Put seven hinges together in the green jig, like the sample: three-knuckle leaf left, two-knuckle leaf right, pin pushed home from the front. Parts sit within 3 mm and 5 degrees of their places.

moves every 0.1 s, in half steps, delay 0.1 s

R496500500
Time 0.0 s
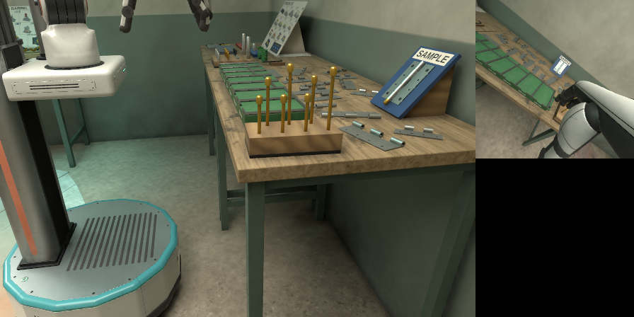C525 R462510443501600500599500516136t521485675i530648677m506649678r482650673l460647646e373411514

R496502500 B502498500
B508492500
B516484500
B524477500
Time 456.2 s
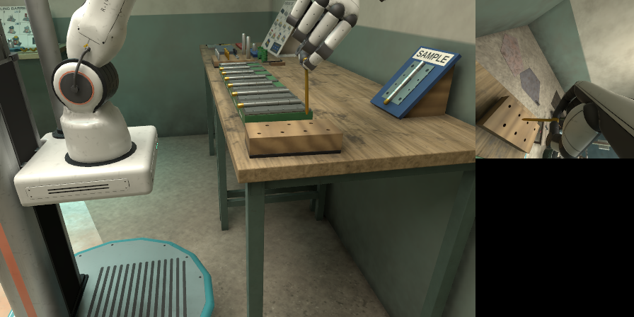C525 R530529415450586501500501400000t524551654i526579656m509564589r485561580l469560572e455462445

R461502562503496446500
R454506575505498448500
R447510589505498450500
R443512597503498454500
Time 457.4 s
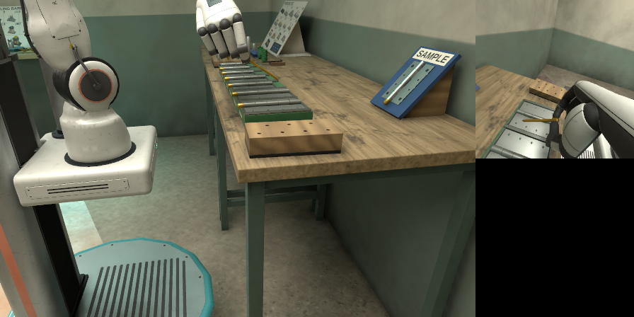C525 R504537471537593504507501400000t524551654i526579656m509564589r485561580l469560572e402453433

R454518599505498486500
R455516597503498486500
R455516597503498488500
R454516599503498488500
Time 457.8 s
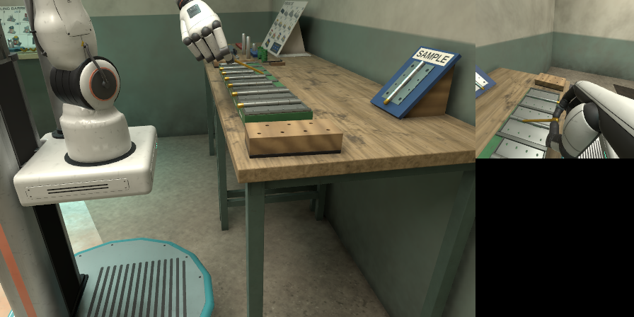C525 R493541495550586505507501400000t524551654i526579656m509564589r485561580l469560572e411452441

R456516601503498488500
R456518599503496488500
R454518601503496488500
R456516599503498488500
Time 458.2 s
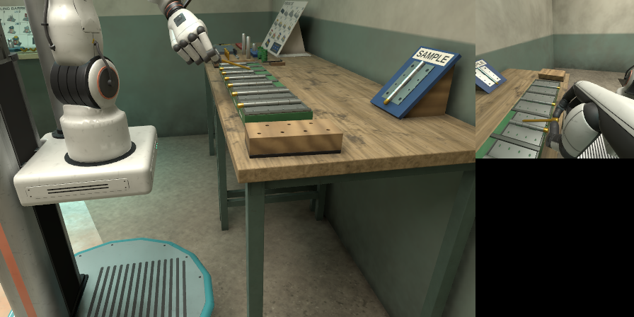C525 R485545514558581506508501400000t524551654i526579656m509564589r485561580l469560572e415453453

R456518599501498488500
R456518599501496488500
R456518601503496486500
R457516597503498486500
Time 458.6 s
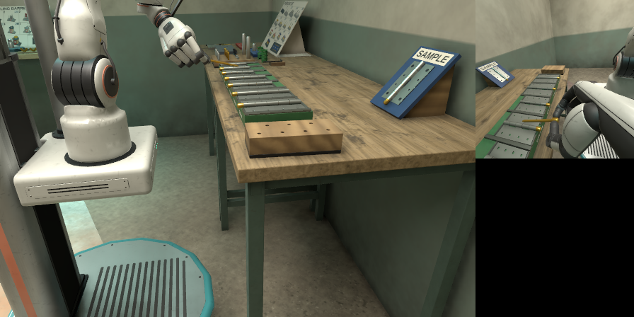C525 R475548536566575506509501400000t524551654i526579656m509564589r485561580l469560572e416457473

R458518599501498488500
R456518601501496488500
R456520599503496488500
R455518597503496488500
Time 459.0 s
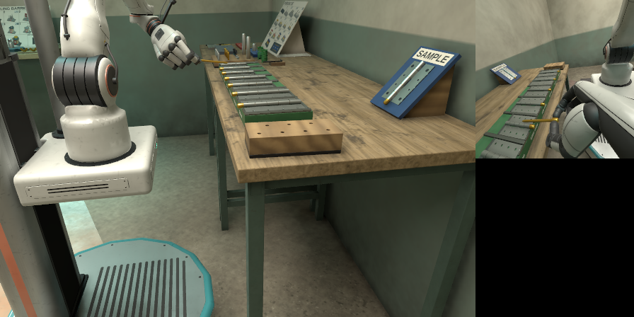C525 R466552558573568507510500400000t524551654i526579656m509564589r485561580l469560572e413467493

R458518599501498488500
R458520601501498488500
R460520598503496488500
R467520586503496490500
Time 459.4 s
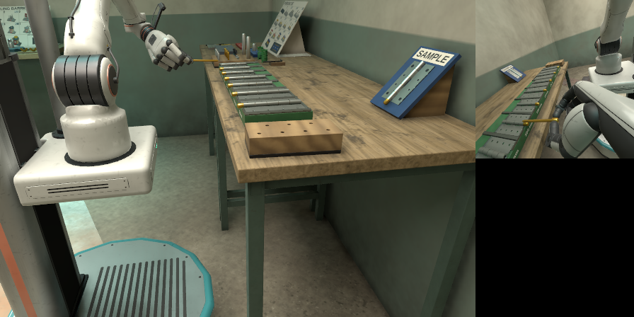C525 R457555579579561507510500400000t524551653i526579656m509564589r485561580l469560572e407483511

R482520569502496494500t503512494i502489494
R503522548
R516520527502498498500
R517514513502498498500
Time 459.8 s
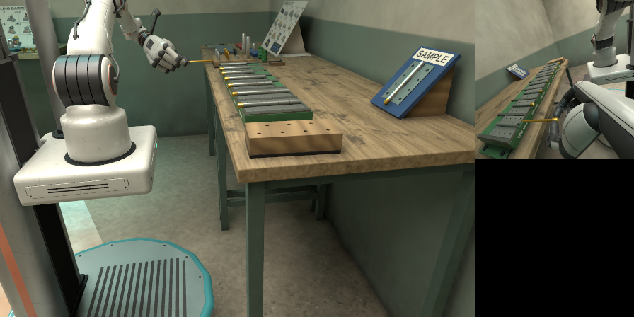C525 R452559594581558508511500401000t524552653i526579656m509564589r485561580l469560572e404500522

hold
hold
hold
hold
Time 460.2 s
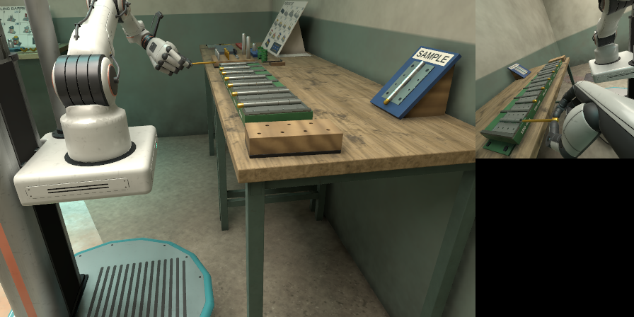C525 R454561596582557509511500401000t525552653i526579656m509564589r485561580l469560572e405502524

hold
R502498498
R504498496
hold
hold
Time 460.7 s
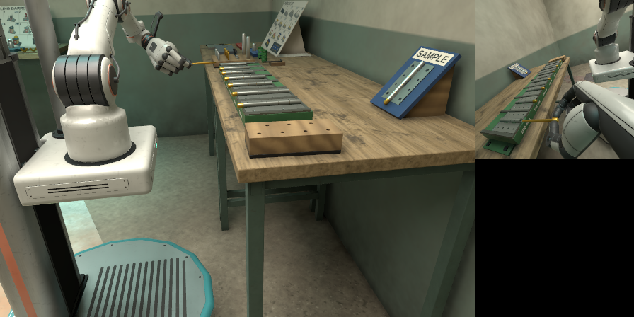C525 R455561596582557509511500401000t525552653i526579656m509564589r485561580l469560572e405502523

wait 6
R506500500500502500500
R510502501500504500500
R512504503500506500500
R512504501500506500500
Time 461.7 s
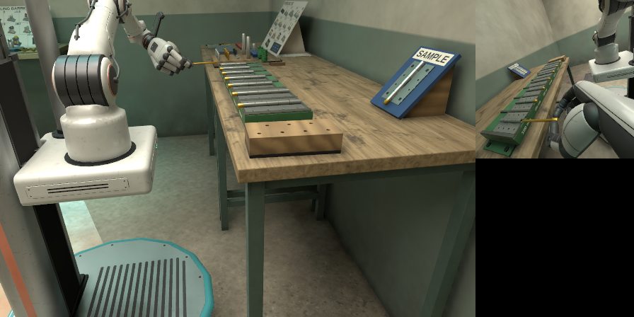C525 R456561596582557508510500400000t525552653i526579656m509564589r485561580l469560572e406503524

R512504499500504500500
R512502499500502500500
R512504497
R510506495
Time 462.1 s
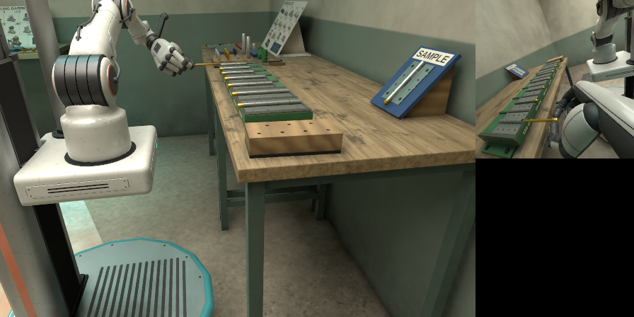C525 R458562597582557505507500400000t525552653i526579656m509564589r485561580l469560572e407507526

R510504493
R510502495
R508500498
R506498498
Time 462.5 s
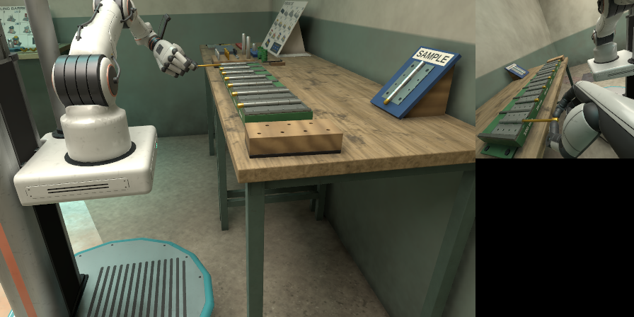C525 R460563596582557505506500400000t525552653i526579656m509564589r485561580l469560572e408506526

R504498498
R502498498
hold
hold
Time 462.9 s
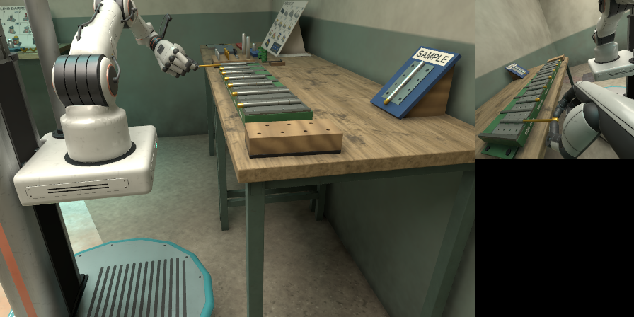C525 R461564596582557505506500400000t525552653i526579656m509564589r485561580l469560572e408506526

R508498500
R516498501
R522498501
R528498502
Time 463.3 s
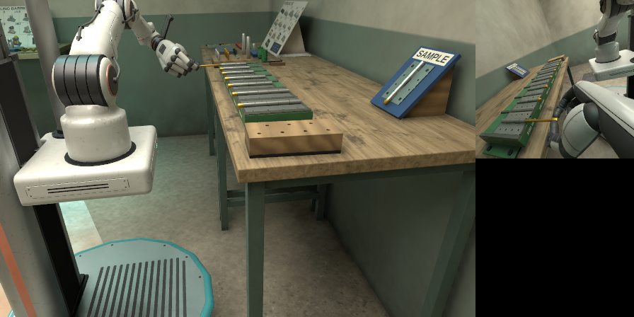C525 R463564597582557505506500400000t525552653i526579656m509564589r485561580l469560572e409507526

R534498502
R538498504
R538498504
R540500504
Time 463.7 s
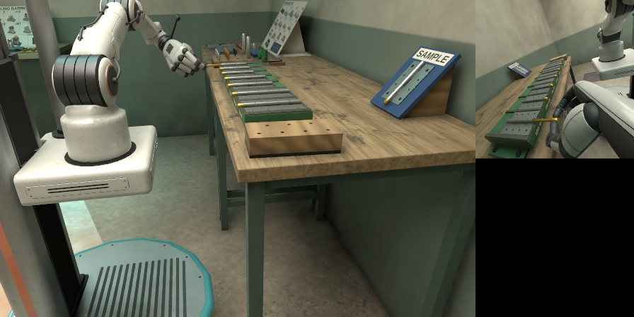C525 R471563598582557505506500400000t525552653i526579656m509564589r485561580l469560572e412508527

R534500502
R530498502
R526496503
R522498501t502509497i501491496
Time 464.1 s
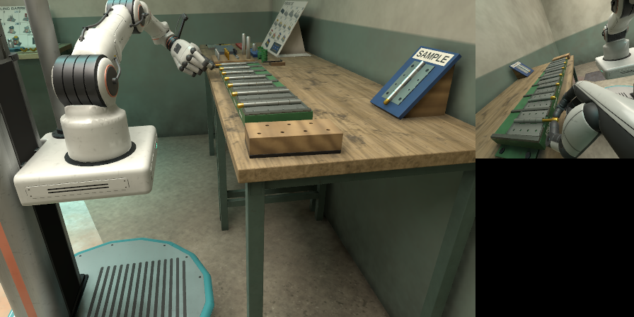C525 R479563599582557505506500400000t525552653i526579656m509564589r485561580l469560572e416511528

R510500499t501503499i501497499
Rt500499500i500501500
Rt500499500
Rt500498499i500501499
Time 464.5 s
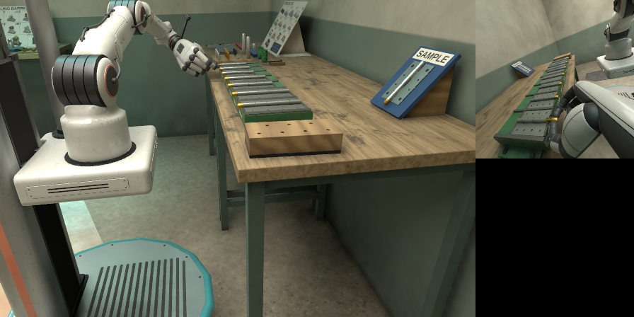C525 R480564599582557505506500400001t525550654i526581657m509564589r485561580l469560572e417511528

Rt500498499i500502499
Rt500498500
hold
Rt500498501i499504501m500499504r500499502l500499502
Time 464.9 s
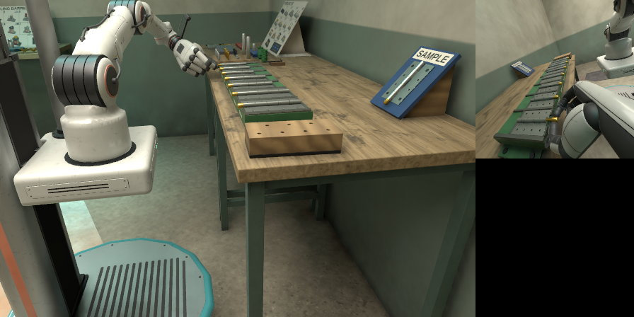C525 R480564599582557505507500400004t525548653i526583656m509564589r485561580l469560572e417511528

R490498497t500495501i499507501m500498509r501499505l499499505
R478498497t500496501m500497511r501498505l500498506
R470498506m499499510r501498509l502496506
R473500516m499500507r500498507l502498506
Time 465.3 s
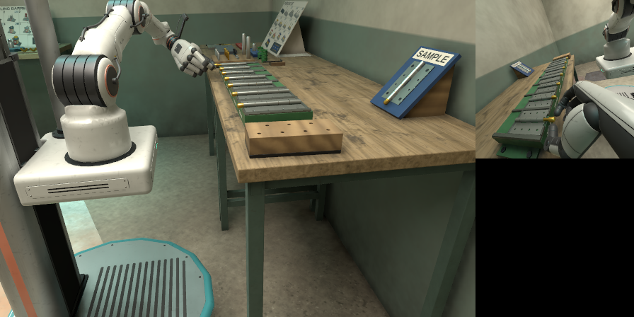C525 R477564600582557505507500400010t525544654i525589657m509561599r486559585l468558578e416511528

R482502527m500500503r499499507l501499505
R494504530m500501502r499500503
R507504520r500500502l500500502
R516502505
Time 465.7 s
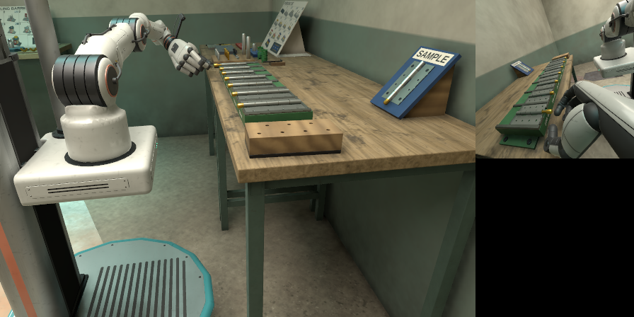C525 R474564606581558505506500400011t525543654i525590657m509562604r486558593l469556584e414524531

R520496499m500500501
R518496499
R514496499r500500501
R510498499
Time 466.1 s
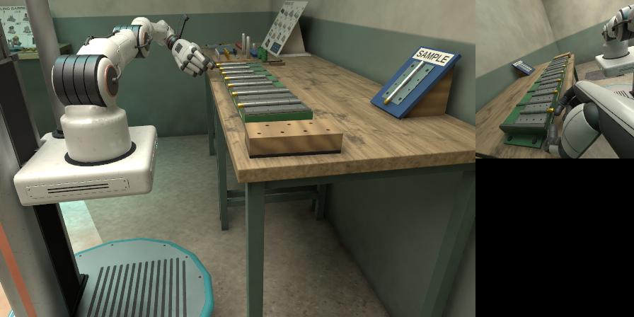C525 R478564606582557505507500400011t525543654i525590657m509562605r486557593l469556584e416529532

R508498498
R508496498
R496498496
R486500495
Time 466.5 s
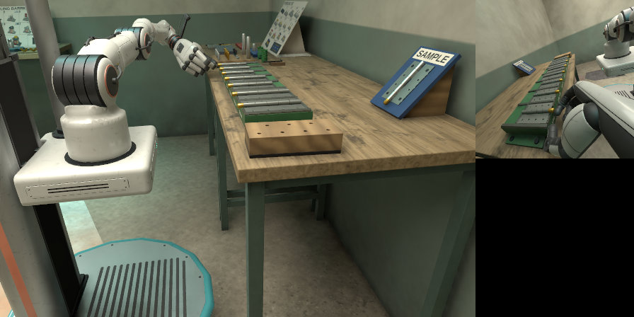C525 R479564606582557506507500400011t525543654i525590657m509562605r486557594l469556584e416531532

R486500497
hold
R500500496500500500500
hold
hold
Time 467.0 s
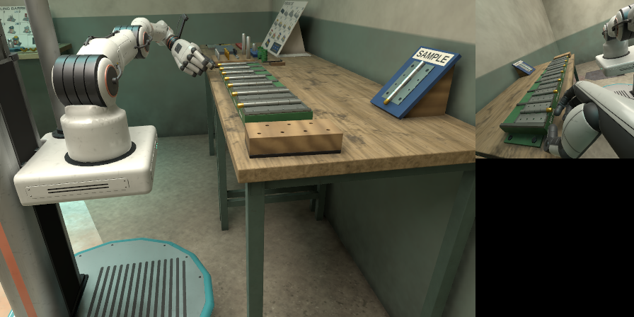C525 R477564606582557506507500400011t525543654i525590657m509562605r486557594l469556584e415530532

hold
R490496493t499494500i499505499
R479492487t498489500i498511499
R467484480t495486507i497513506
R458476470500502500500t496491506i498508505
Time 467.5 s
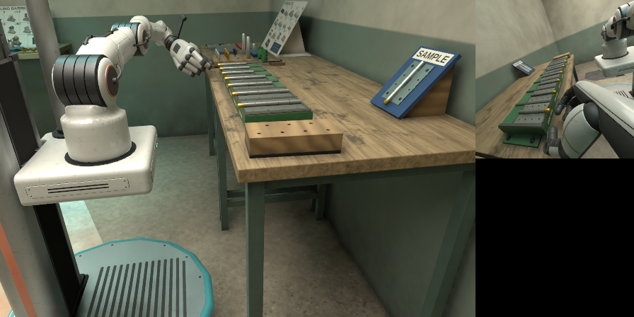C525 R474563605582557506507500400023t523536655i524598656m509562605r486557594l469556584e413522531

R450468461t497496504i499504505
R447464451t499499501
R449460447
R451462449
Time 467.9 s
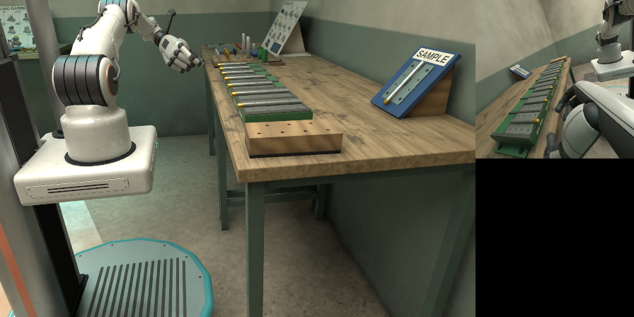C525 R464558599582556506507500400033t520529660i522604663m509562605r486557594l469556584e410507526

R455466452t502499500
R464472460
R474480471
R483488481
